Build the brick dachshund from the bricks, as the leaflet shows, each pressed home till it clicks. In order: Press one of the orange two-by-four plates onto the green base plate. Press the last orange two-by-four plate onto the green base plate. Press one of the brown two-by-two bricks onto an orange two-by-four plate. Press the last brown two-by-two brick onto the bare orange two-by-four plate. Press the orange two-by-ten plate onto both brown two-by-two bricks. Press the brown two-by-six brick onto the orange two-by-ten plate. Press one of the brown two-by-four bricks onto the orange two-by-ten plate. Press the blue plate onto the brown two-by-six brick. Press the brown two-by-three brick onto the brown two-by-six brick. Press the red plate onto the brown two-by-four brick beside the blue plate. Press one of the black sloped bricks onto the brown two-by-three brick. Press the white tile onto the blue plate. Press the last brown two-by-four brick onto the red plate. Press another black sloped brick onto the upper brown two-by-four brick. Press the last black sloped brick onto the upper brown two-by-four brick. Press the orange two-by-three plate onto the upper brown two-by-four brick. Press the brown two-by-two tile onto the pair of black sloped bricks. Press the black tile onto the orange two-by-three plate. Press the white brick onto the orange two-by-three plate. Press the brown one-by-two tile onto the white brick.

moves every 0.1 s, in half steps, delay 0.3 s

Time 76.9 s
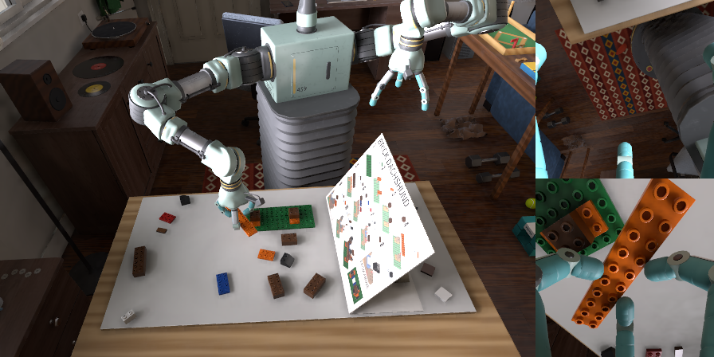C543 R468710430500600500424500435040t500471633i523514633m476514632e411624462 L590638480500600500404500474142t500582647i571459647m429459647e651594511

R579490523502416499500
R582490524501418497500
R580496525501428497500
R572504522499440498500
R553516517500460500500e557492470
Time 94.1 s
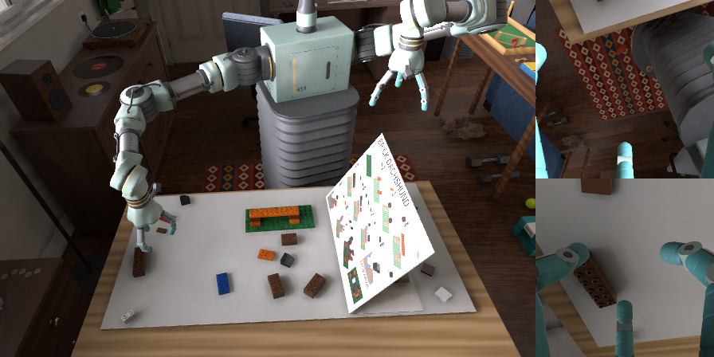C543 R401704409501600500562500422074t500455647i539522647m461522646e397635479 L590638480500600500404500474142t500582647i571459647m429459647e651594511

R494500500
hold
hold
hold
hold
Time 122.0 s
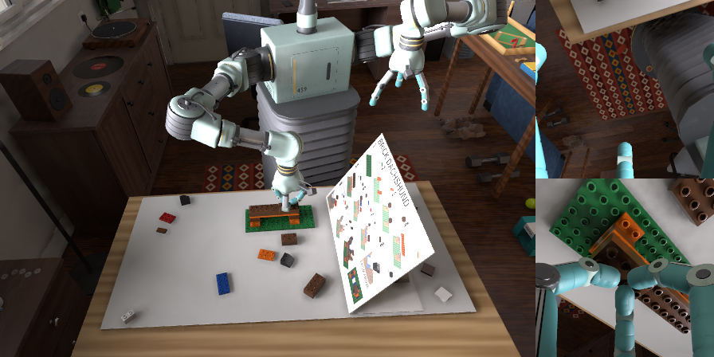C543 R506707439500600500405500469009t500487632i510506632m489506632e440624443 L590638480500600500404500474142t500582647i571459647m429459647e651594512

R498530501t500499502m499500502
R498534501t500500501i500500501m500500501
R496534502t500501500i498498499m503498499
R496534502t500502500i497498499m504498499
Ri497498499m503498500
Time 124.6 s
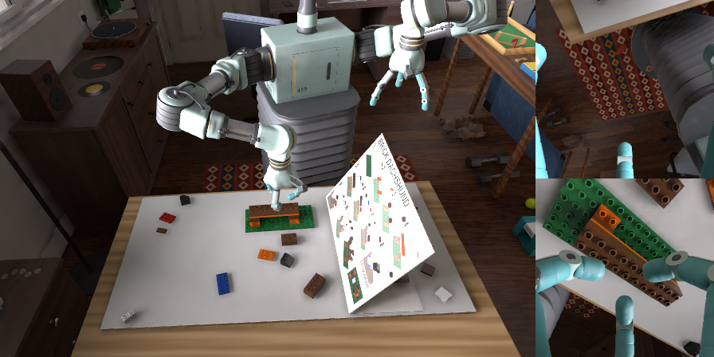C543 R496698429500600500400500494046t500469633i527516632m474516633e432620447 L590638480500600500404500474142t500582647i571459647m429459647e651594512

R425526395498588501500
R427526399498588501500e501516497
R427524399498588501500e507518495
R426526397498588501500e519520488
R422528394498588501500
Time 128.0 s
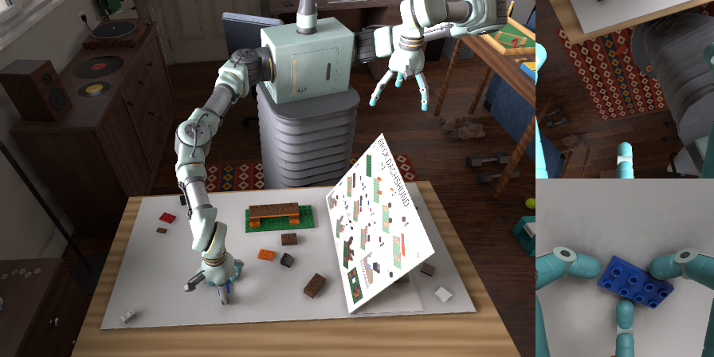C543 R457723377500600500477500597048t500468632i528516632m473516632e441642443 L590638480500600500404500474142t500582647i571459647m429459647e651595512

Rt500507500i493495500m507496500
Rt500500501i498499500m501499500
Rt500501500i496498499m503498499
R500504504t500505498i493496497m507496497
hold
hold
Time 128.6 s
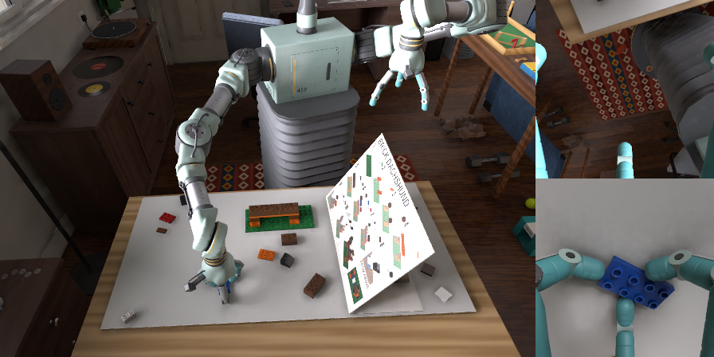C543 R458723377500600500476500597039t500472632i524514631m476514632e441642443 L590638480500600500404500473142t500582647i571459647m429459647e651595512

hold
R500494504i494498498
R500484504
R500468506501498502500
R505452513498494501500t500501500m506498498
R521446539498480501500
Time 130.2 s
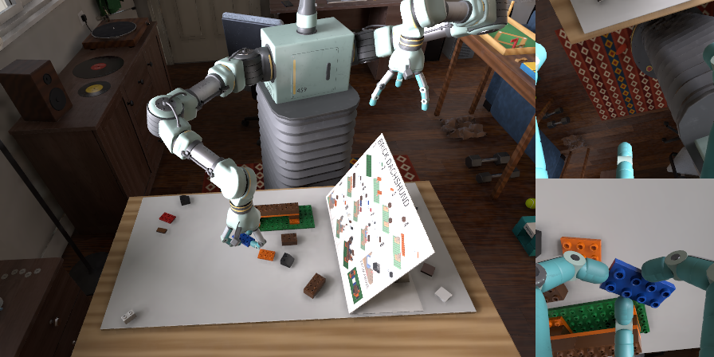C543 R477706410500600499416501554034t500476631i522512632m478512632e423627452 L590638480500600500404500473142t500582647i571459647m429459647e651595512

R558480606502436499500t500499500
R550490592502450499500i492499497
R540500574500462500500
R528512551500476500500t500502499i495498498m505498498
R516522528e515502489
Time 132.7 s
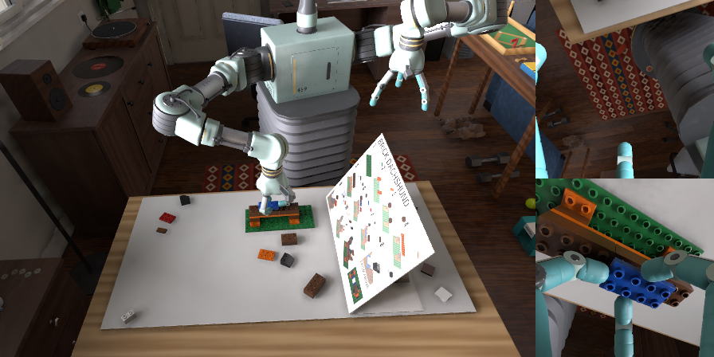C543 R493707438497600502400497496034t500476631i522511632m478511632e430624448 L590638480500600500404500474142t500582647i571459647m429459647e651594511

R500506500i494499498
hold
R500506500i495499498
R501506502m506499497
hold
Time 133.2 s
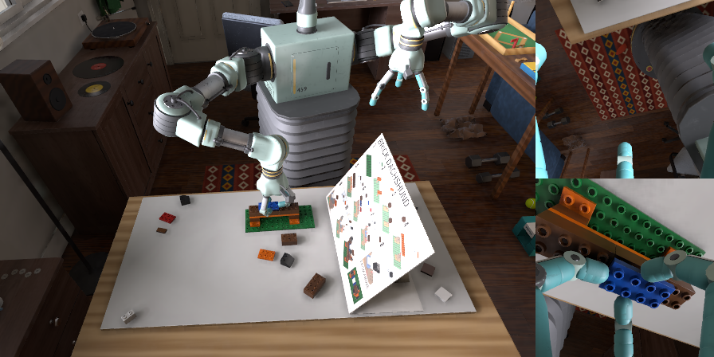C543 R493708438496600502400497496033t500476631i522511632m477511632e430624448 L590638480500600500404500474142t500582647i571459647m429459647e651594511

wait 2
Ri497500499m503500499
R499502503i499500500m501500500
Rt500498500i501501500m499501500
R499500503t500496500i503501500m497501500
R499494503499502498500t500495501i504502500m496502500
R499486503498500496500t500494501i504503501m496503501
R499480503496500495500
R499478503496500495500t500497501
Ri501501500m499502500
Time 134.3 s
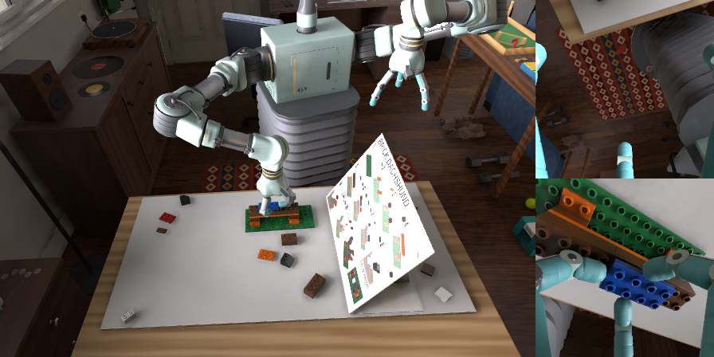C543 R493707438497600502400497496042t500471632i526513632m474513632e430624448 L590638480500600500404500474142t500582647i571459647m429459647e651594511

R501492502498500496500i501501500
hold
hold
hold
hold
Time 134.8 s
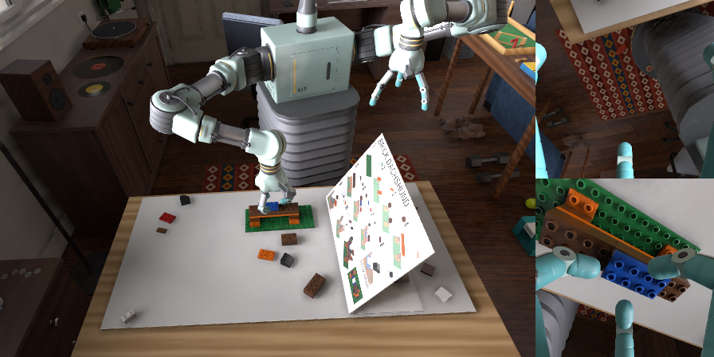C543 R493704438500600500400500496048t500468633i527515632m472516632e428623449 L590638480500600500404500474142t500582647i571459647m429459647e651594511

hold
R499502503
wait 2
R493502503500486500500t500508500i493496500m507496500
R486502504500472500500t500512500i490494500m510494500
R480502504500460500500i490494500m510494500
R478502505500458500500t500511500i489494500m510494500
R484502504500470500500t500499499i498499499m501499499
Rt500504497i492496495m507496495
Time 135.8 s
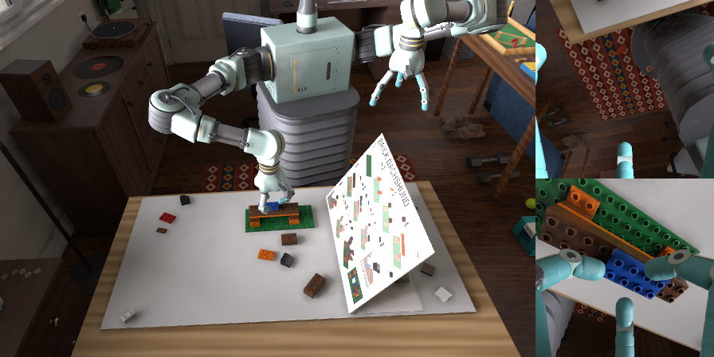C543 R492704438500600500401500487031t500477633i521512633m479512632e426622450 L590638480500600500404500474142t500582647i571459647m429459647e651594511

Rt500502500i496498500m504498500
Rm502499502
R500506500t500503501i500500502m501499502
R501510502t500502499i497499498m503499499
R499514503t500507496i490494493m510494493
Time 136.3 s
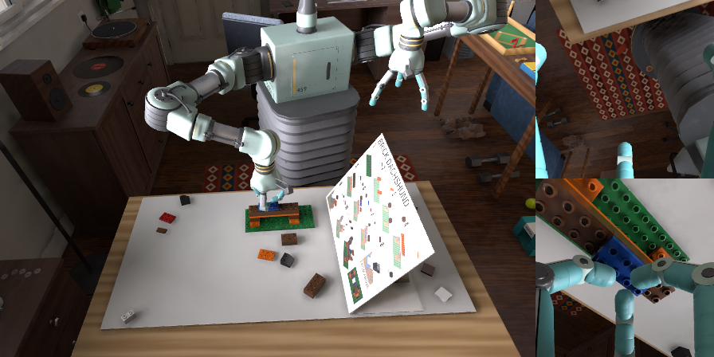C543 R490704439500600500404500471013t500484632i511506632m488507632e424622451 L590638480500600500404500474142t500582647i571459647m429459647e651594511

R499516503t500501500i498499500m501499500
R499518503t500503499i497498498m504498498
R501520502t500498503i505503504m496503504
R499524503i505503504
R498528501t500496504i506504504m495503504
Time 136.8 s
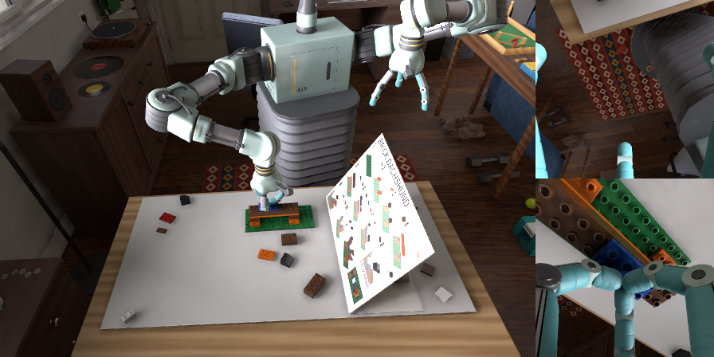C543 R489706439500600500404500471002t500489630i507503629m492504630e425623451 L590638480500600500404500474142t500582647i571459647m429459647e651594511

R498532501t500495505i507504506m495503505
R498534501i508504506m494503505
R496534502t500494506i508504506m494503506
Rt500493507i509504507m493503507
Rt500492508i510505508m492503508
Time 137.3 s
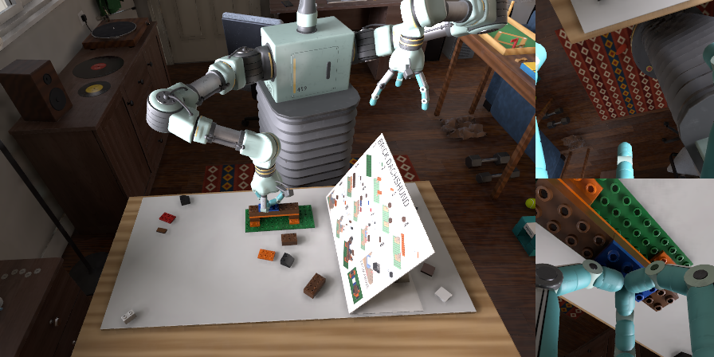C543 R490707439501600499404500471003t500490629i507505629m492505629e425624451 L590638481500600500404500474142t500582647i571459647m429459647e651594511

R496530502t500491508i511505508m492504508
R496514502t500490509i512505509m491504509
R496494502t500489510i512505509m490504510
R496478502i512506509
R493470505t500491507m491504507
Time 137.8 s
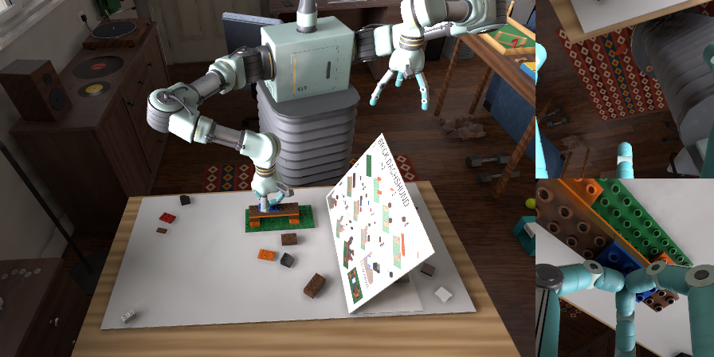C543 R490707439501600499404500471004t500490629i508505629m492506629e425624451 L590638481500600500404500474142t500582647i571459647m429459647e651595511

R491460510
R487456516t500503497i496498497m503499497
R489466515t500507495i492496495m506497495
Rt500507495i493496495m506497495
Rt500504497i496498497
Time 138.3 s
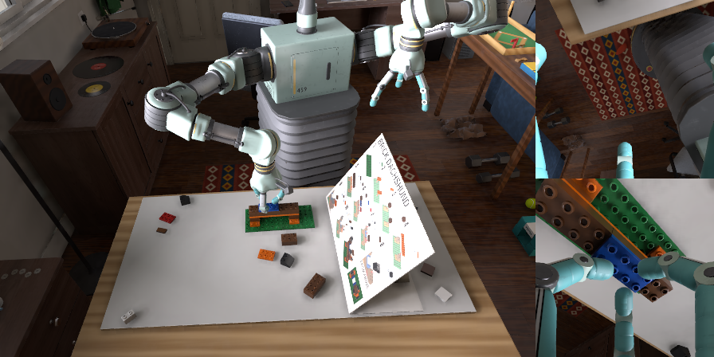C543 R489700439500600500404500471025t500480638i519510638m482509638e423620453 L590638480500600500404500474142t500582647i571459647m429459647e651594511

Rm502499498
Rm501500499
hold
R502496499500512500500t500492500i506504500m493504500
R507486491500538500500t500483500i514508500m486508500
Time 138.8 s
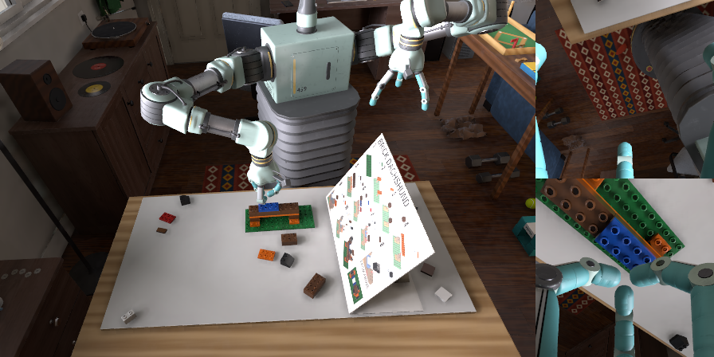C543 R488698440500600500404500471011t500487633i512507633m488506633e422619454 L590638480500600500404500473142t500582647i571459647m429459647e651594511

R513484479500564500500t500480503i520512507m480512507e516492491
R517488473499580503500t500482510i520511513m480512513
R519496473499586503500t500486512
R520500474500588500500
R518504475500590500500t500496503
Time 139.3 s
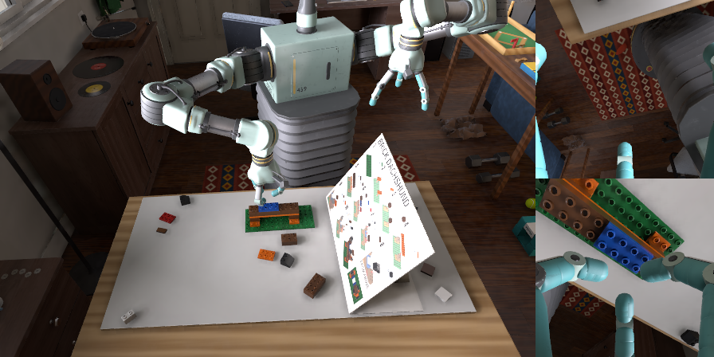C543 R489696438500600500400500493047t500469635i528516637m472516637e423618453 L590638480500600500404500474142t500582647i571459647m429459647e651594511

R517506478500590500500
R517506478498590501500
R515506479498590501500
R515506479498590501500
R515508479500590500500
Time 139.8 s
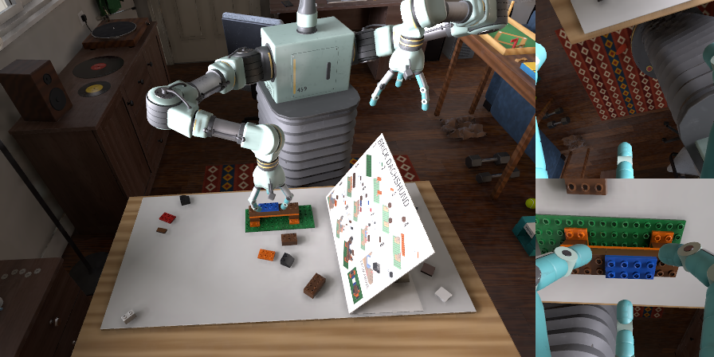C543 R493696432500600501416499554070t500457646i538521646m462522646e427622450 L590638480500600500404500474142t500582647i571459647m429459647e651594511

R515508479500590500500e517512489
R513508479500590500500e521508489
R513506479498588501500e519508490
R514508481498588501500
R514506481500590500500
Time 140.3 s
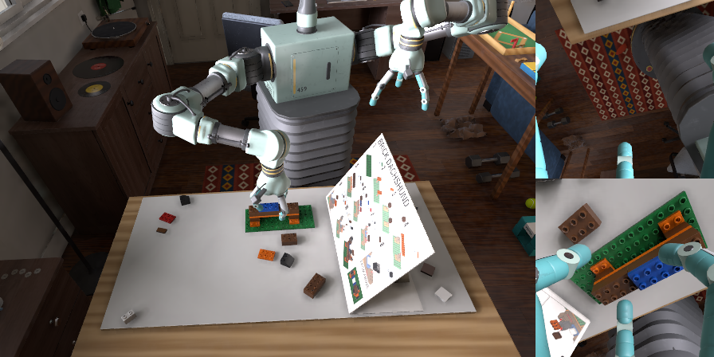C543 R496697427500600501472499596070t500457646i538521646m462522646e430625448 L590638480500600500404500474142t500582647i571459647m429459647e651594511

R514508481500590500500
R513512479500590500500
R514514481500590500500
R515514479498590501500
R514516481498590501500
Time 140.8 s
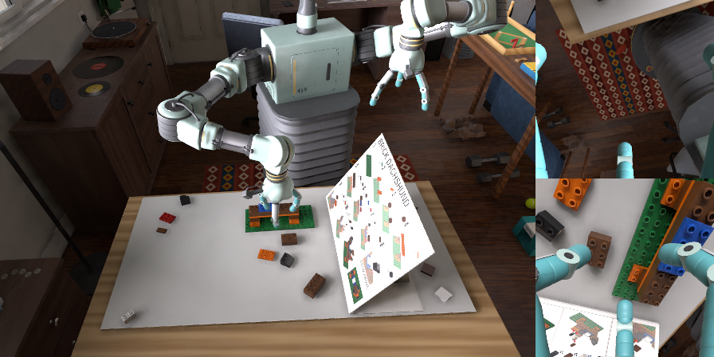C543 R499699422500600501535499594070t500457646i538521646m462522646e433629446 L590638480500600500404500473142t500582647i571459647m429459647e651595512

R514518481498588501500
R512524482500590500500
R511528485500590500500
R510534487500590500500
R506538493500576500500
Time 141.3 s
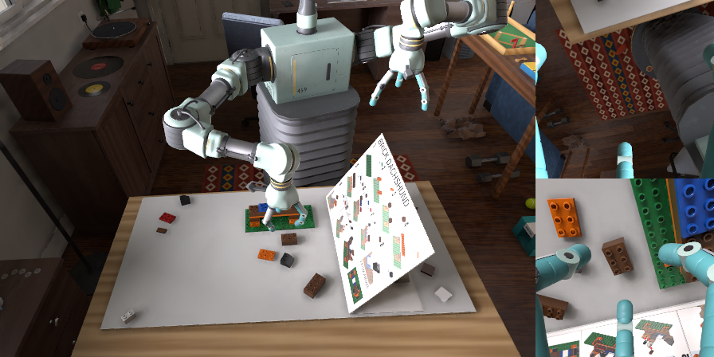C543 R501701418500600500581500559070t500457646i538521646m462522646e437635444 L590638480500600500404500474142t500582647i571459647m429459647e651595512

R503540497498554501500
R500534500498530501500
R501522502
R501510502499504498500
hold
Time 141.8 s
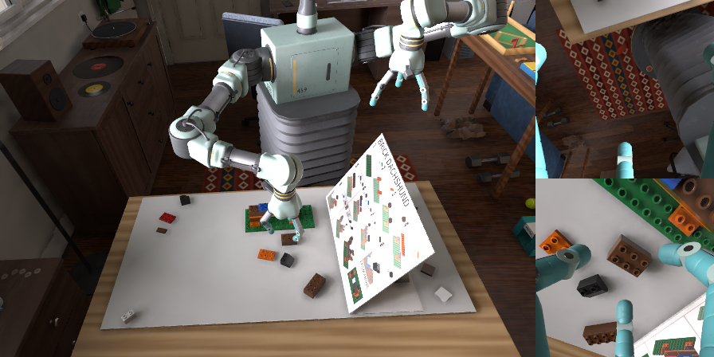C543 R503708415500600501600500509070t500457646i538521646m462522646e439642444 L590638480500600500404500474142t500582647i571459647m429459647e651595512

hold
hold
R499516503
R499530503
R499538503501502502500
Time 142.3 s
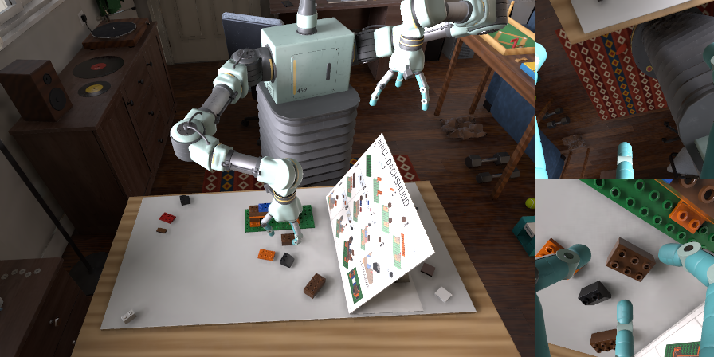C543 R503710415501600500600499505070t500457646i538521646m462522646e439643444 L590638480500600500404500474142t500582647i571459647m429459647e651595512

R499536503
R501528502
R501522502
hold
hold
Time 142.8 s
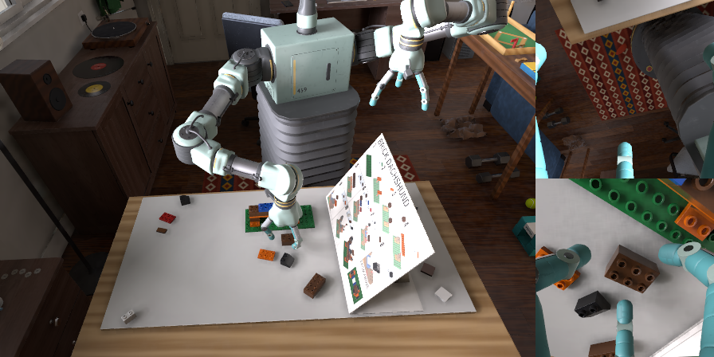C543 R503716415500600501600500505070t500457646i538521646m462522646e439646444 L590638480500600500404500474142t500582647i571459647m429459647e651595512

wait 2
Ri493496502m507496502
Ri494497503m506496503
Ri494497503m506496503
Ri494497502m506496502
Ri492496501m508496501
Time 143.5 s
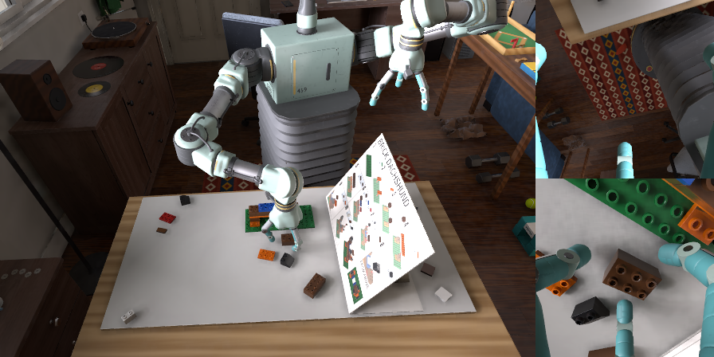C543 R503718415500600500600500505064t500457646i534519648m466519648e440647444 L590638480500600500404500474142t500582647i571459647m429459647e651595512

Ri491495500m509495500
Ri490494499m510495499
Ri490494499m510494499
Ri490494498m510494498
Ri488495498m511495498
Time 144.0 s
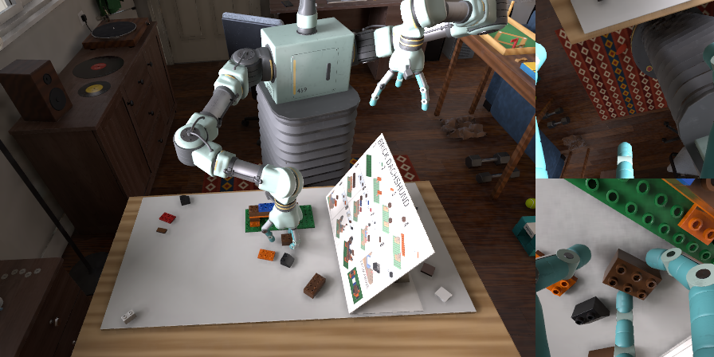C543 R503718415500600500600500505050t500457646i524514649m476514649e440647444 L590638480500600500404500474142t500582647i571459647m429459647e651595512

R499502503i488497497m512496497
Rm512498497
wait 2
R497476503
R492446508
R472414521e466442508
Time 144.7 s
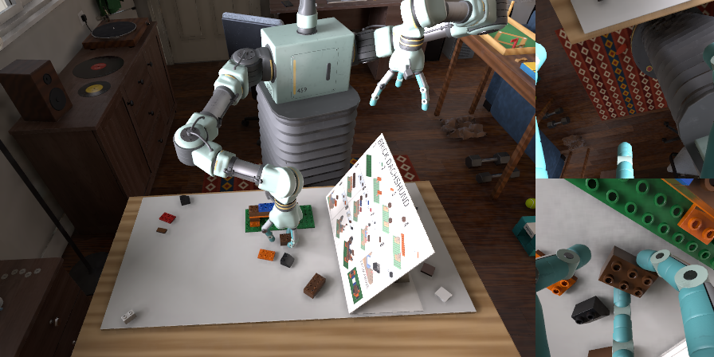C543 R503717415500600500600500505044t500457646i521509650m478509650e440647444 L590638480500600500404500474142t500582647i571459647m429459647e651595512

R447402540e440434521
R415406562e411434540
R398422576
R391442581
R396458577
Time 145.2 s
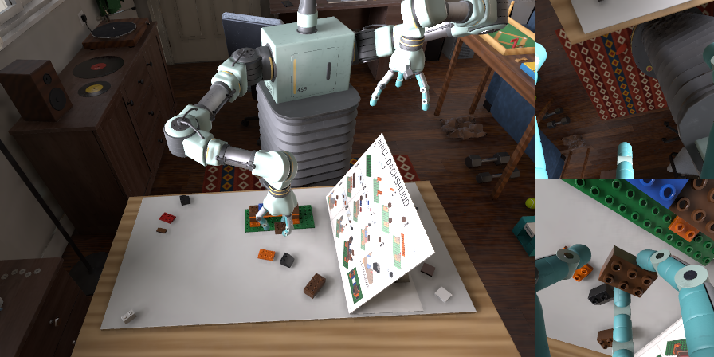C543 R496702420500600500600500505044t500457646i521509650m478509650e431637447 L590638480500600500404500474142t500582647i571459647m429459647e651594511

R413486565
R432512550
R459532532
R481538517
R494528507
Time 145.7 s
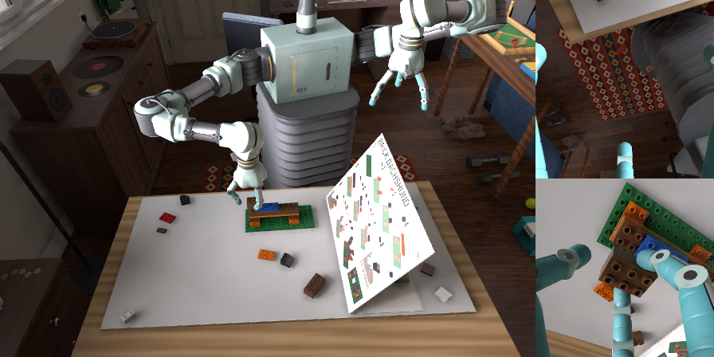C543 R476694435500600500600500505044t500457646i521509650m478509650e411633462 L589638480500600500404500473142t500582647i571459647m429459647e651595512

hold
R501506502
hold
hold
hold
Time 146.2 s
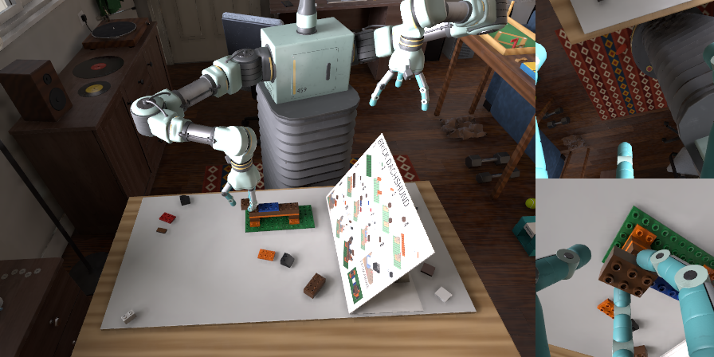C543 R473699437500600500600500505044t500457646i521509650m478509650e409635464 L590638480500600500404500474142t500582647i571459647m429459647e651595512

hold
R503500501
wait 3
R503506503498502501500
R505510502
R508512503
R506512504
R504510505
